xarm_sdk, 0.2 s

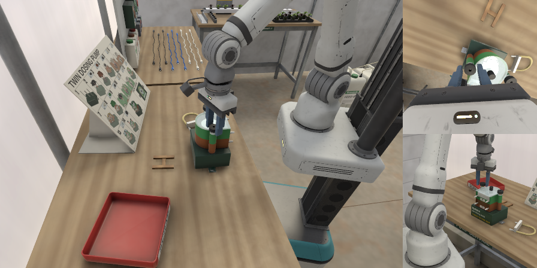R 423 275 161, 0 -1 -100, 68 -74 1, 35. Base. Camera 388 801 575, 10 -76 -64, -99 -16 3
arm.set_servo_cartesian([423.2, 274.7, 161.3, 179.6, 0.1, 42.6])
arm.set_gripper_position(269)
base.move(0.0, 0.0, 0.0)

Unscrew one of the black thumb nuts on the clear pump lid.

arm.set_servo_cartesian([423.0, 274.7, 161.1, 179.6, -0.5, 12.8])
base.move(0.1, 0.0, 0.0)
